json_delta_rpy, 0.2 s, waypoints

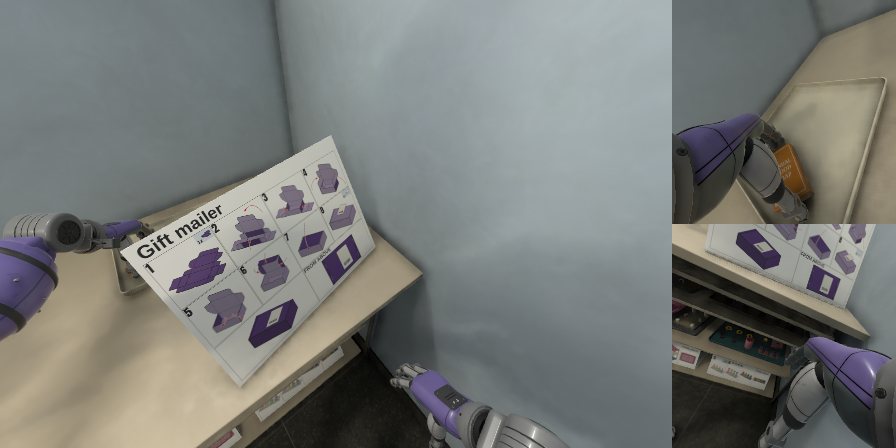R 256 -133 750, -7 12 -99, 87 50 0, 96, tips 15 -12 123, 21 105 124, 4 106 126, -13 107 122. L 505 511 840, 0 0 -100, -99 -15 0, 90, tips 15 6 124, 21 -100 125, 4 -99 126, -12 -100 122. Base. Camera 149 7 1357, 70 6 -72, 9 -100 0

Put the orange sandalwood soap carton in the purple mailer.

{"right": {"rotation": {"roll": 0.0, "pitch": 0.1, "yaw": 0.0}, "thumb": {"thumb_x": 0.0, "thumb_y": -0.1, "thumb_z": 0.0}, "index": {"index_x": -0.1, "index_y": 0.2, "index_z": -0.1}, "middle": {"middle_x": 0.1, "middle_y": -0.3, "middle_z": 0.2}, "ring": {"ring_x": 0.1, "ring_y": 0.2, "ring_z": -0.1}}, "left": {"position": {"x": -2.0, "y": -0.2, "z": 0.0}, "thumb": {"thumb_x": 0.1, "thumb_y": 0.0, "thumb_z": 0.0}, "index": {"index_x": -0.1, "index_y": 0.0, "index_z": 0.0}, "middle": {"middle_x": 0.1, "middle_y": 0.5, "middle_z": 0.0}, "ring": {"ring_x": 0.0, "ring_y": -0.2, "ring_z": 0.0}}, "base": {"forward": -0.3, "left": 0.0, "turn_left": 0.0}}
